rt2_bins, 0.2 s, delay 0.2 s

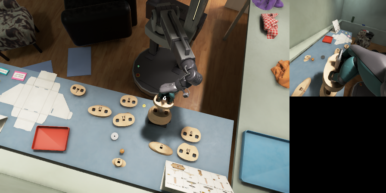R 618 297 1142, 44 10 -89, 25 -97 2, 16, tips 16 19 122, 15 68 123, 7 32 69, -8 29 64, -16 31 56. Base. Camera 971 386 2178, -29 -18 -94, -51 86 0

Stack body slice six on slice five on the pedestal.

0 128 128 93 128 128 128 253 129 133 126 130 123 126 128 128 128 128 128 128 128 128 128 128 128 128
